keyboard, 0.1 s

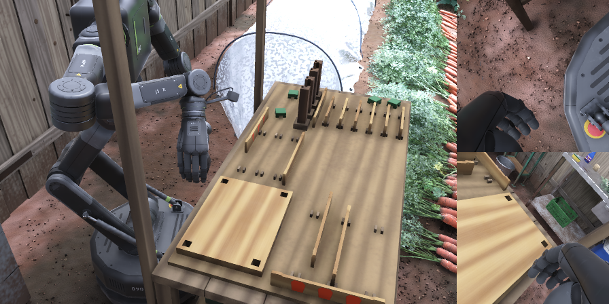R -76 702 921, 0 100 0, 2 0 -100, 52, tips 15 13 124, 21 80 125, 4 81 125, -12 80 122, -27 83 109. L -176 1261 1647, -64 76 9, -75 -65 12, 42, tips 15 -18 125, 21 -75 125, 4 -75 125, -12 -76 122, -27 -78 109. Base. Camera 1672, -1 57 82, 100 1 0

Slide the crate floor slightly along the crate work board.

R> a5 f8 s14 e6 x1 L> x1
